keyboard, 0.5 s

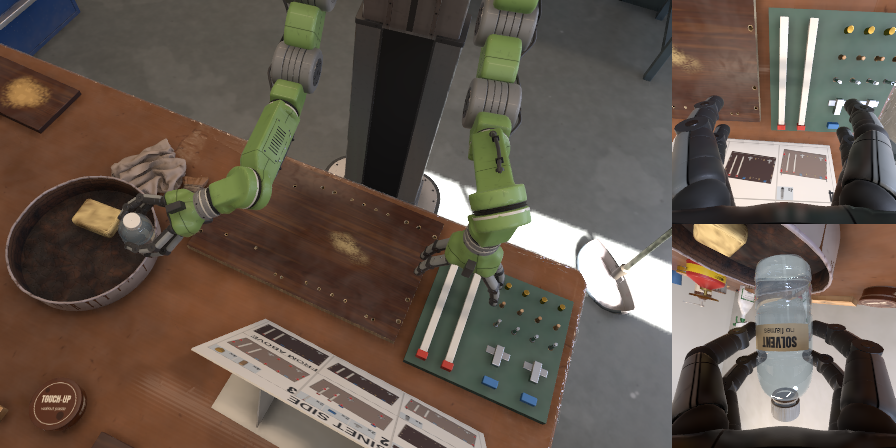R -380 895 486, -92 31 -22, 31 26 -92, 53, tips 18 -34 146, 18 34 146, -18 30 146, -18 -29 146. L 258 878 387, 0 100 0, 91 0 -41, 126, tips 18 74 147, 18 -74 147, -18 -74 147, -18 74 147. Base. Camera 1064, 2 87 50, 100 -3 0

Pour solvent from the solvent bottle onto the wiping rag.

R> d26 f61 s82 k8 q6 l11 x15
